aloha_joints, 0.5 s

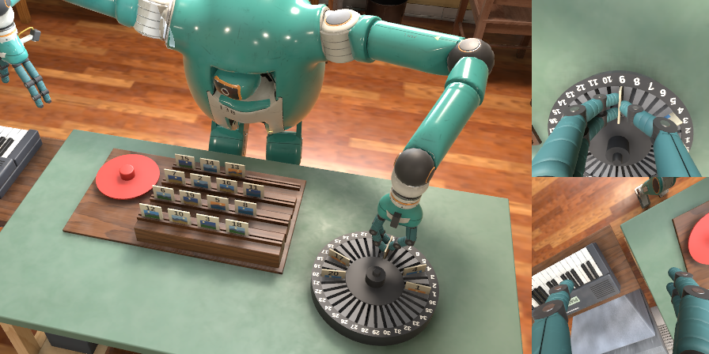R joints -48 83 90 114 -74 105 131, 273 -522 192, 0 0 -100, 48 88 0, 126, tips 0 -75 146, 12 74 147, -12 74 147. L joints 112 88 -94 95 -75 75 100, 519 379 57, -1 -4 -100, 32 95 -4, 0, tips 0 6 145, 12 -8 146, -12 -8 147. Torso joints 389. Base. Camera 1322 217 1039, -70 -9 -71, -14 99 0
[1.961, 1.541, -1.645, 1.657, -1.314, 1.314, 1.739, 0.00, 0.000, 0.006, 0.145, 0.012, -0.008, 0.146, -0.012, -0.008, 0.147, -0.834, 1.455, 1.571, 1.994, -1.292, 1.829, 2.285, 1.00, 0.000, -0.075, 0.146, 0.012, 0.074, 0.147, -0.012, 0.074, 0.147, 0.389, 0.000, 0.000, 0.000]

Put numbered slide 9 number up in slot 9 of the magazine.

[1.960, 1.542, -1.645, 1.658, -1.314, 1.313, 1.740, 0.16, 0.000, 0.020, 0.145, 0.012, -0.018, 0.146, -0.012, -0.018, 0.146, -0.834, 1.454, 1.571, 1.994, -1.292, 1.829, 2.285, 1.00, 0.000, -0.075, 0.146, 0.012, 0.074, 0.147, -0.012, 0.074, 0.147, 0.389, 0.000, 0.000, 0.000]
